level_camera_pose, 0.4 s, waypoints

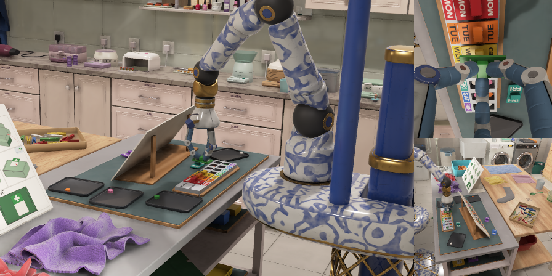R 9 520 1704, 0 100 -2, -54 2 84, 10, tips 0 -15 143, 11 7 143, -11 5 143. Base. Camera 608, 1 26 96, 100 -4 0
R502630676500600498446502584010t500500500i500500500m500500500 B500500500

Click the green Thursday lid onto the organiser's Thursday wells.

R506636684501600499442501581000t500512494i484490489m514495492 B500499500
